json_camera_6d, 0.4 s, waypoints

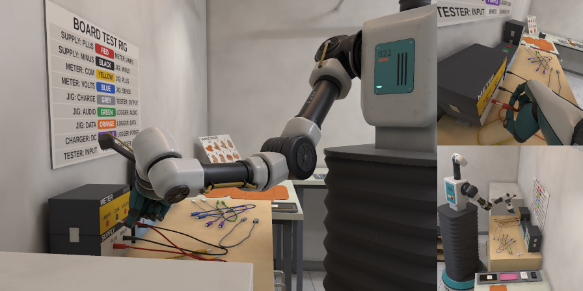R -183 173 774, -40 91 14, 17 -8 98, 0, tips 18 38 106, 20 58 107, 6 45 63, -10 43 56, -22 42 51. Base. Camera 1198, -1 -100 -8
{"arm": {"position": [-0.183, 0.173, 0.774], "rotation": [-0.901, -0.417, 0.118, 0.167, -0.081, 0.983], "gripper": 0.000, "thumb": [0.018, 0.038, 0.106], "index": [0.020, 0.058, 0.107], "middle": [0.006, 0.045, 0.063], "ring": [-0.010, 0.043, 0.056], "little": [-0.022, 0.042, 0.051]}, "base": [0.000, 0.000, 0.000]}

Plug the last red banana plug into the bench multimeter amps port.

{"arm": {"position": [-0.209, 0.174, 0.779], "rotation": [-0.903, -0.415, 0.111, 0.158, -0.081, 0.984], "gripper": 0.000, "thumb": [0.019, 0.045, 0.102], "index": [0.020, 0.051, 0.103], "middle": [0.006, 0.045, 0.063], "ring": [-0.010, 0.043, 0.055], "little": [-0.021, 0.041, 0.051]}, "base": [0.000, 0.000, 0.000]}
